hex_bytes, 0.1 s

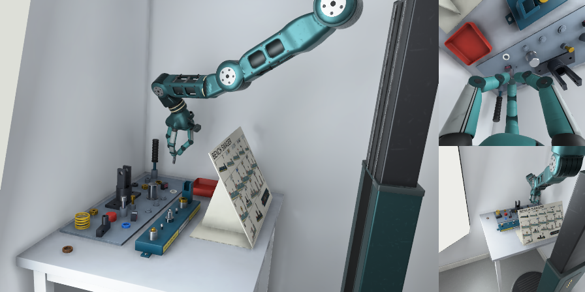R -126 385 1366, -10 99 10, -96 -7 -25, 10, tips 0 -13 151, 11 7 152, -12 7 151. Base. Camera 563, 2 25 97, 100 -8 0

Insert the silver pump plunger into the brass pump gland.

87B7FB82481C7DC9AEFFF800800800800800800800800800800800800
